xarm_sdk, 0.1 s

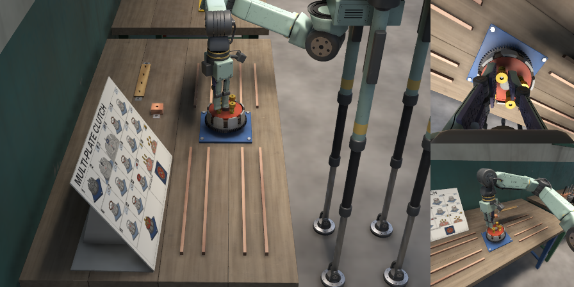R 565 260 114, 0 1 -100, 48 -88 0, 18. Base. Camera 535 1714 1052, 2 -80 -60, -100 -2 -1
arm.set_servo_cartesian([565.1, 259.7, 114.2, -179.8, -0.3, 28.5])
arm.set_gripper_position(126)
base.move(0.0, 0.0, 0.0)

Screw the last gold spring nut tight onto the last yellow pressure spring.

arm.set_servo_cartesian([564.9, 259.7, 114.0, -180.3, -0.1, 21.0])
arm.set_gripper_position(55)
